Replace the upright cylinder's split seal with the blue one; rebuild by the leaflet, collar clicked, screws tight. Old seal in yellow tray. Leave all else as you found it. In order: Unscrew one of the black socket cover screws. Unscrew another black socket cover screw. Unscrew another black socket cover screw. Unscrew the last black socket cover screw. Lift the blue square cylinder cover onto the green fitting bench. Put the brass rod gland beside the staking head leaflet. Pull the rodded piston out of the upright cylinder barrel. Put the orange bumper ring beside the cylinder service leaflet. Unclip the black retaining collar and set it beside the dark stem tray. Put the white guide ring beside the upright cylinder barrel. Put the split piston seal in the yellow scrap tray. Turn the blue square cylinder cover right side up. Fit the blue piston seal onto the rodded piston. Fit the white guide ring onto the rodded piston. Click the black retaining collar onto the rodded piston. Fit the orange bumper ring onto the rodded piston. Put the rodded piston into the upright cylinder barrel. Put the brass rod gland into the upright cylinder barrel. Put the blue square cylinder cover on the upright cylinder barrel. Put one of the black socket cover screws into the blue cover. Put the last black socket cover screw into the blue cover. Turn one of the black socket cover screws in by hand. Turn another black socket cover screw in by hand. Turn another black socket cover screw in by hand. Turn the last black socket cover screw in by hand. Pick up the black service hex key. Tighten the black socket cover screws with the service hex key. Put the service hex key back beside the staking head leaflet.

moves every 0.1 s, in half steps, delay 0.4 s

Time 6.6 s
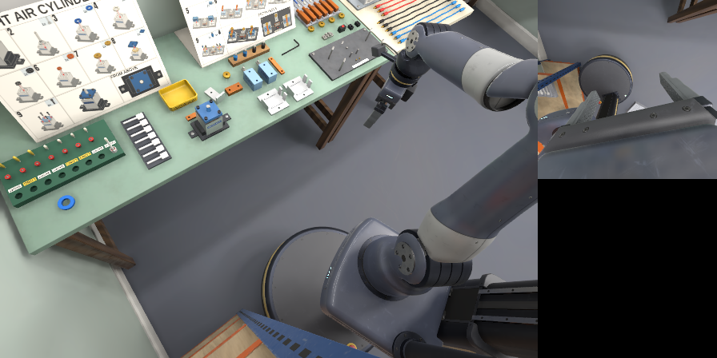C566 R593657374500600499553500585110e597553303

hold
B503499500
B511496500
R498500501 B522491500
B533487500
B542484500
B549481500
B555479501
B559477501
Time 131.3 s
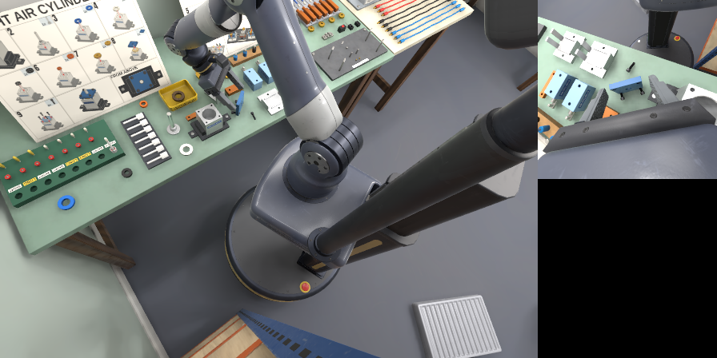C566 R498688400566573483475500403076e500577377

hold
hold
R504500500
hold
hold
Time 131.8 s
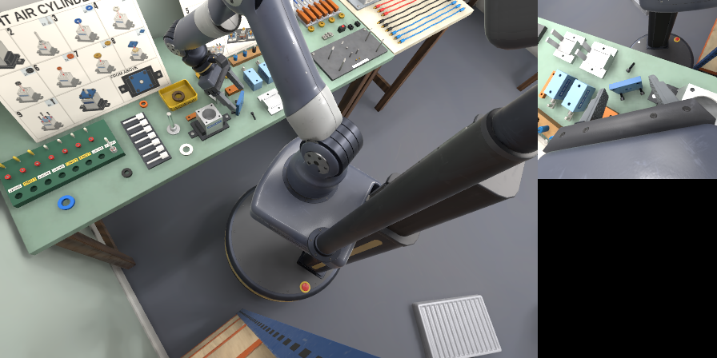C566 R498688400566573483475500403076e500577377

hold
hold
hold
hold
hold
hold
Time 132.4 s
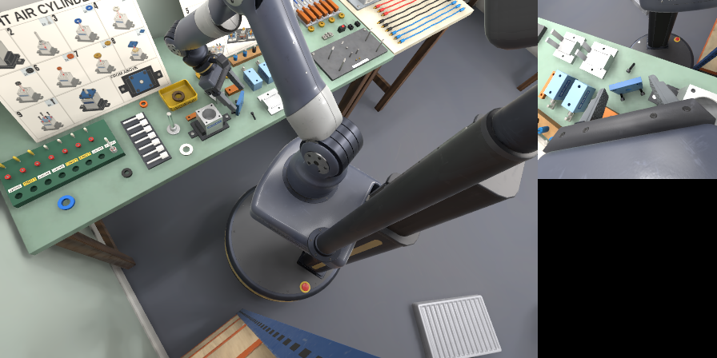C566 R499688400566573483475500403076e500577377

hold
hold
hold
hold
hold
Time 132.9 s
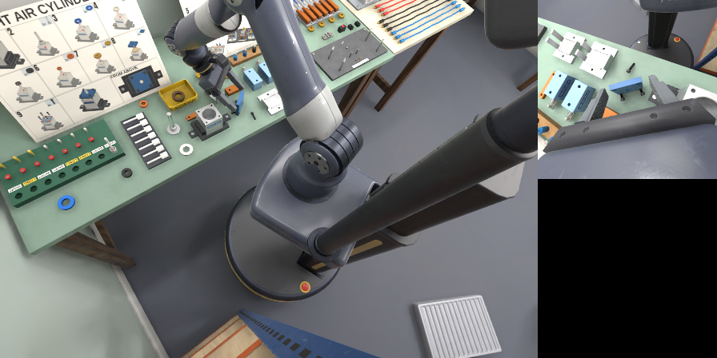C566 R499688400566573483475500403076e500577377

hold
hold
hold
hold
hold
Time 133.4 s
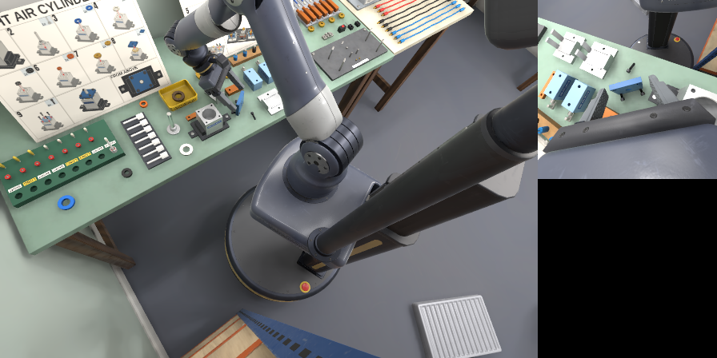C566 R499688400566573483475500403076e500577377

hold
hold
hold
hold
hold
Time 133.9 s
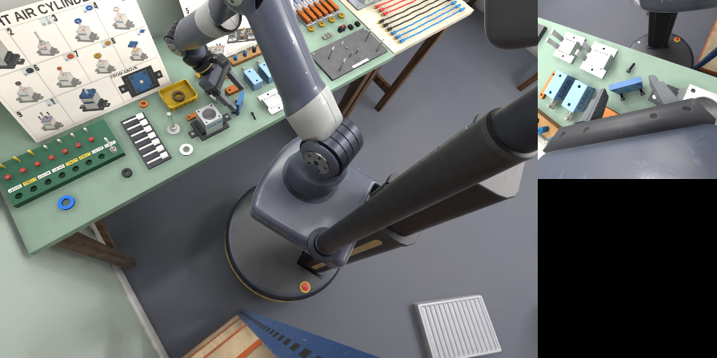C566 R499688400566573483475500403076e500577377

hold
hold
hold
hold
hold
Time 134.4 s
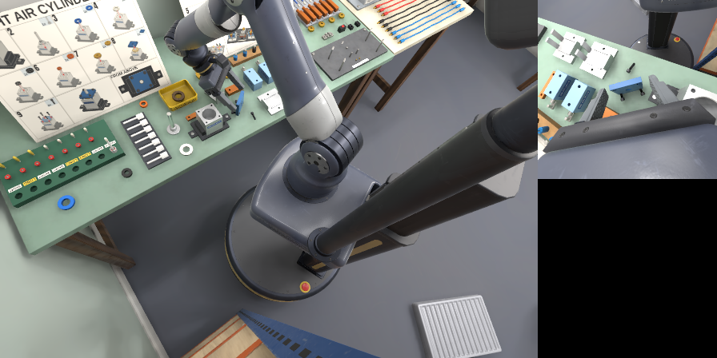C566 R499688400566573483475500403076e500577377

hold
hold
hold
hold
hold
hold
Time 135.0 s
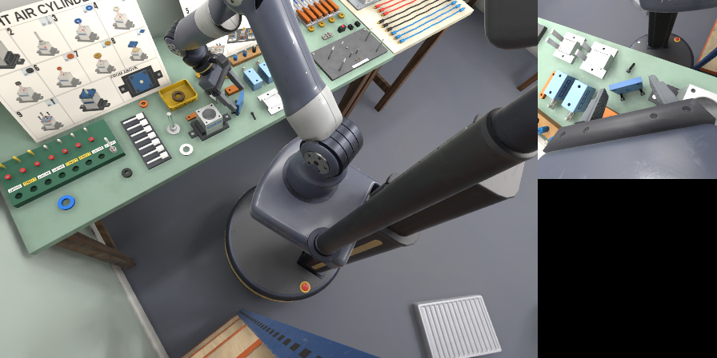C566 R499688400566573483475500403076e500577377

hold
hold
hold
R503508501
R506516501
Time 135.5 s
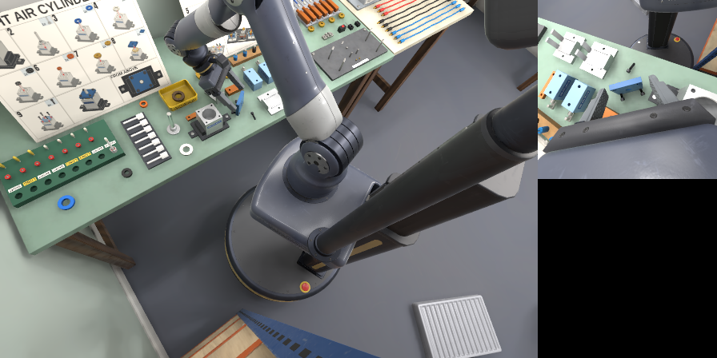C566 R499688400566573483475500403076e500577377

R506518501
R504514500
R503510501
R502506499
hold
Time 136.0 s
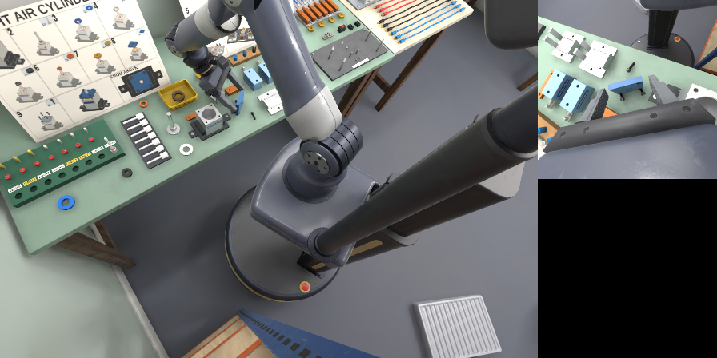C566 R499690400566573483475500403076e499579378

hold
R501498502500500500460
R501498502500500500460
R502498499500500500460
R502500499500500500460
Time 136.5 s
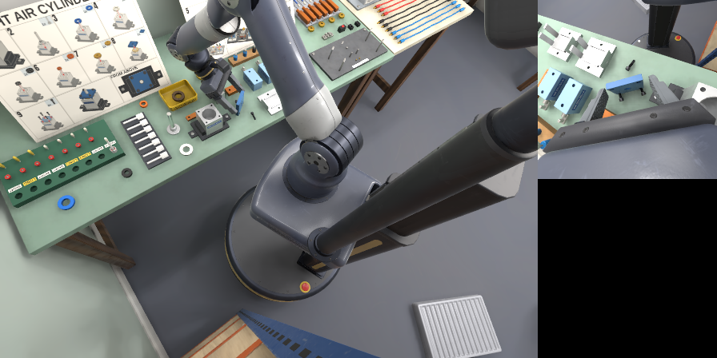C566 R499692400566573483475500403076e498580378

R502500499500500500460
R502500499500500500490
R502500499501500502490
R502500499501500502490
R502500499500500500500
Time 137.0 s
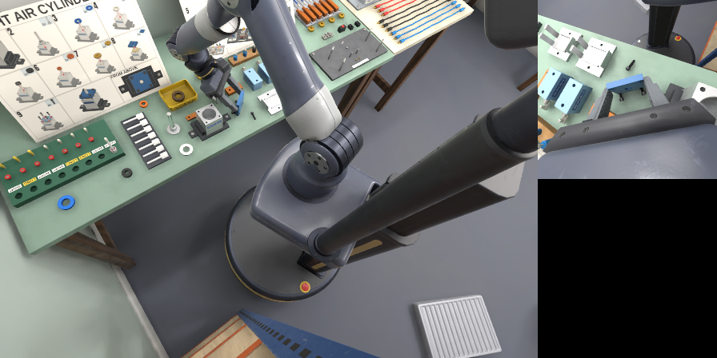C566 R499692400566573483475500403058e498580379

hold
hold
hold
hold
R502496499502500503500
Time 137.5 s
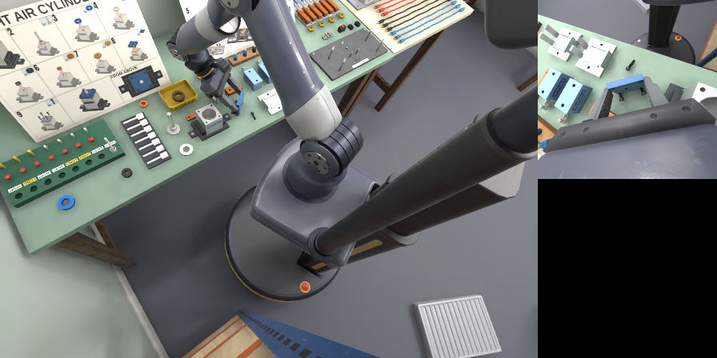C566 R499692400566573483475500403057e498580378

R503494501503500508500
R503492501504500514500
R503490501505502518500
R503490501506502524500
R503490501507500526500
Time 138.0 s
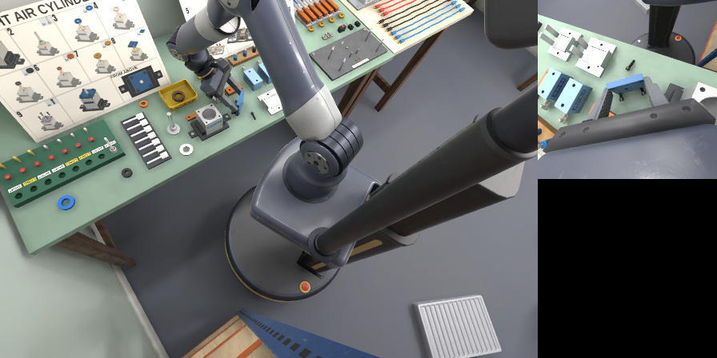C566 R499692400565574483475500403057e500578378

R504490502507500526500
R504492502507502526500
R504494502506502527500
R504496502507502526500
R504496502507502526500
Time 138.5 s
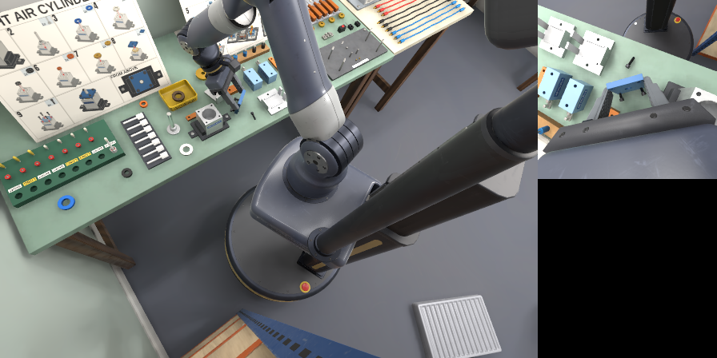C566 R500690400548587487475500403057e509569374

R504498502507500526500
R504498502507500526500
R507498503507502526500
R505498504507502526500
R504500502507502526500
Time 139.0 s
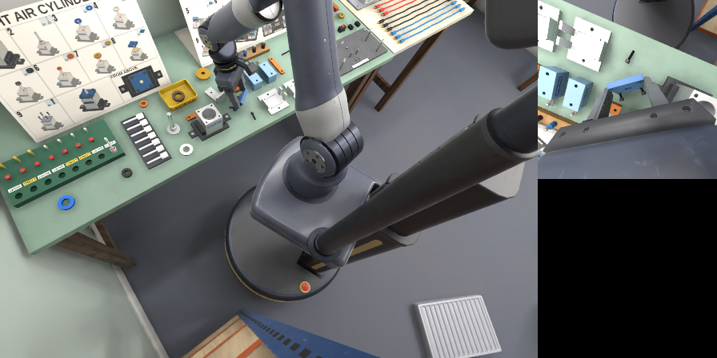C566 R500689401525597493473500404057e519561369

R503500501507502526500
R504500502507502526500
R504500502507500526500
R504502502509500528500
R504502502509502525500
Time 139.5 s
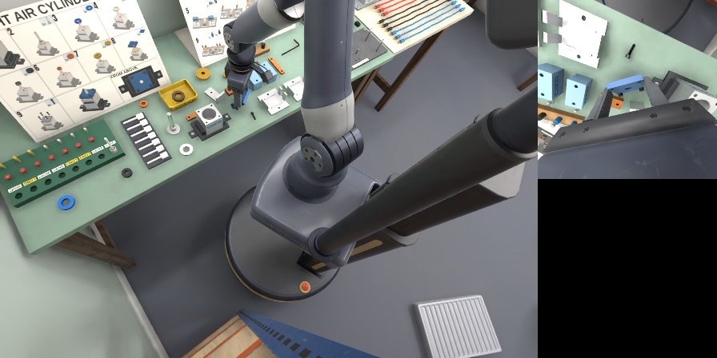C566 R501689401501600500471500404057e528557367

R502504503509502525500
R501504502507500526500
R504504502507500526500
R504504502507502526500
R503506501509502525500
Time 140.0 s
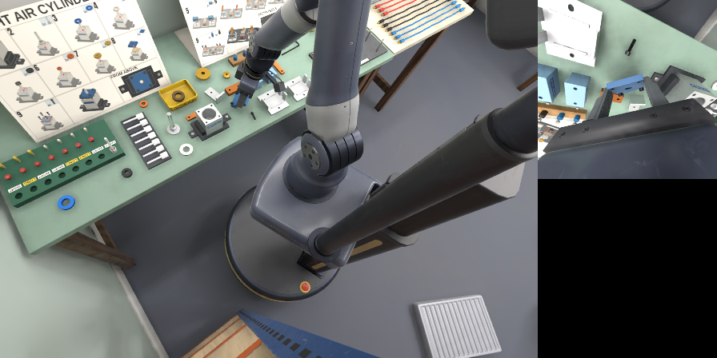C566 R502689402477597507470500405057e534556367

R501506502510500527500
R502506503510500527500
R502506503510500527500
R502508503510500527500
R502508503509500525500
